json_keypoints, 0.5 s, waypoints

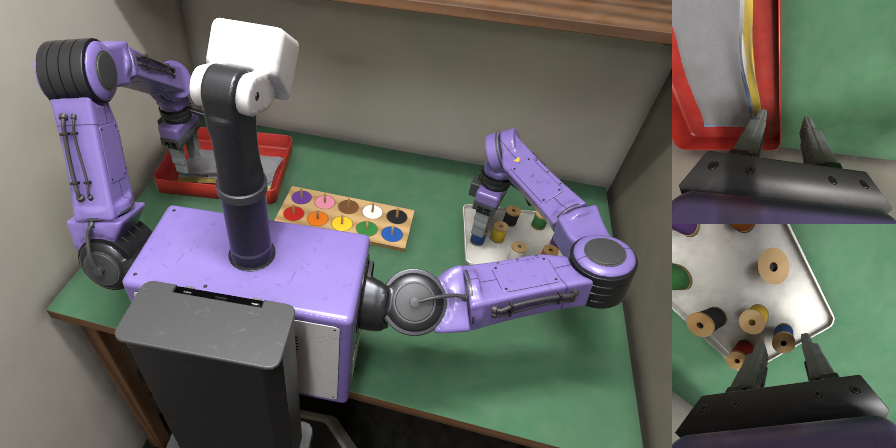R 465 -395 865, 0 0 -100, -94 34 0, 48. L 468 314 927, 0 -1 -100, -99 12 0, 48. Base. Camera -422 -210 1699, 69 12 -71, 19 -98 2
{"right": {"points": [465.6, -394.6, 985.5, 497.2, -406.5, 865.4, 433.2, -383.7, 865.5]}, "left": {"points": [467.9, 314.4, 1047.1, 434.2, 317.7, 927.1, 501.7, 309.9, 927.1]}, "base": [0.0, 0.0, 0.000]}

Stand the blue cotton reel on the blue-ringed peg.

{"right": {"points": [464.9, -394.9, 979.7, 498.9, -394.7, 859.8, 431.0, -395.1, 859.7]}, "left": {"points": [468.0, 314.4, 1047.0, 434.3, 317.7, 927.0, 501.8, 309.9, 927.1]}}
